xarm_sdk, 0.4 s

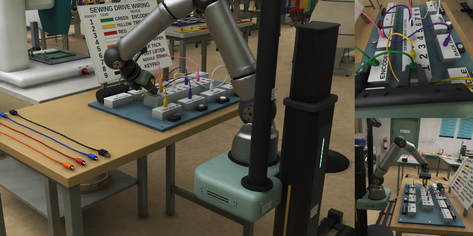R 470 29 75, 0 -76 -65, -100 0 0, 15. Base. Camera -645 1133 539, 63 -70 -34, -74 -67 1
arm.set_servo_cartesian([469.9, 28.7, 75.4, -179.8, -49.3, -90.3])
arm.set_gripper_position(114)
base.move(0.0, 0.0, 0.0)

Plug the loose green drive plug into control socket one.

arm.set_servo_cartesian([469.9, 28.2, 76.8, -179.8, -47.7, -90.6])
arm.set_gripper_position(230)
base.move(0.0, 0.2, 0.0)
